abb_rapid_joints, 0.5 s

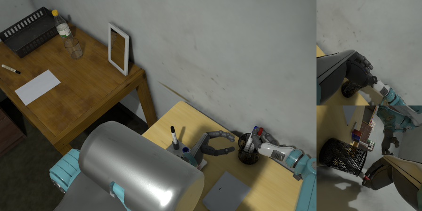R joints 48 9 -22 46 113 -72 -167, 618 -35 850, 68 70 -22, -64 71 29, 10, tips 15 33 125, 21 59 125, 4 58 126. L joints 5 14 -36 119 -41 -25 138, 482 12 930, 52 -85 0, -85 -52 0, 24, tips 15 -27 124, 21 -66 125, 4 -67 126. Torso joints 262. Base. Camera 1 -228 1836, 42 47 -78, 60 -79 -16
T_ROB_R: MoveAbsJ [48.4,9.3,-22.0,46.0,113.4,-72.0,-167.5], vmax, fine, tool0;
T_ROB_R: g_MoveTo 10.2;
T_ROB_R: Set_thumb [15.0,33.2,124.7];
T_ROB_R: Set_index [21.0,58.8,124.7];
T_ROB_R: Set_middle [4.1,58.0,125.5];
T_ROB_L: MoveAbsJ [5.0,14.3,-36.5,118.9,-41.4,-25.1,137.9], vmax, fine, tool0;
T_ROB_L: g_MoveTo 24.2;
T_ROB_L: Set_thumb [15.0,-27.2,124.3];
T_ROB_L: Set_index [21.2,-66.0,125.2];
T_ROB_L: Set_middle [4.5,-66.8,125.8];
Set_torso [262.2];
Set_base [0.0,0.0,0.0];

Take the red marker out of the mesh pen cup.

T_ROB_R: MoveAbsJ [43.9,12.4,-22.1,62.7,110.3,-64.9,-158.0], vmax, fine, tool0;
T_ROB_R: g_MoveTo 0.0;
T_ROB_R: Set_thumb [16.1,46.9,120.6];
T_ROB_R: Set_index [20.2,50.8,122.7];
T_ROB_R: Set_middle [4.0,51.8,123.5];
T_ROB_L: g_MoveTo 24.4;
T_ROB_L: Set_thumb [15.1,-26.3,124.3];
T_ROB_L: Set_index [21.2,-65.7,125.2];
Set_base [0.0,0.3,0.0];
